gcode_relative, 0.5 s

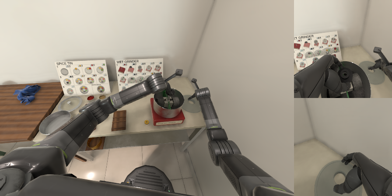R 659 -303 87, 39 24 -89, 51 -86 -1, 76, tips 15 1 125, 24 92 126, 6 92 126, -10 40 66, -22 39 60. L 533 -78 246, 15 -52 -84, -96 -27 0, 32, tips 15 -14 125, 14 -78 125, 6 -45 63, -10 -43 56, -22 -42 51. Base. Head 7 47. Camera 72 8 661, 68 8 -73, 12 -99 0

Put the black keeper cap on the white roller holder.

T1 G91 G1 X0.1 Y0.3 Z0.0 A0.0 B0.0 C0.0 S75.8
T2 G91 G1 X-0.6 Y-0.3 Z-13.9 A-1.4 B-0.6 C0.0 S17.1
